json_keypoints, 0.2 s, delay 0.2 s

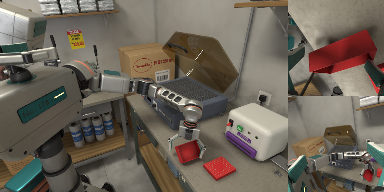R 308 -82 1534, 25 96 -7, 97 -26 -1, 144. L 635 285 915, -8 -9 -99, 99 9 -9, 144. Camera 725 -390 1613, -36 81 -46, 93 37 -7
{"right": {"points": [277.7, -198.2, 1542.1, 228.9, -61.5, 1534.9, 387.4, -103.4, 1532.7]}, "left": {"points": [644.9, 295.8, 1034.4, 716.6, 291.8, 908.1, 553.8, 277.8, 922.5]}}

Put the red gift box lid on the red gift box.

{"right": {"points": [277.3, -198.2, 1542.1, 228.4, -61.6, 1534.9, 386.9, -103.3, 1532.7]}, "left": {"points": [683.3, 240.2, 1034.1, 779.8, 243.4, 925.5, 624.3, 294.0, 912.6]}}
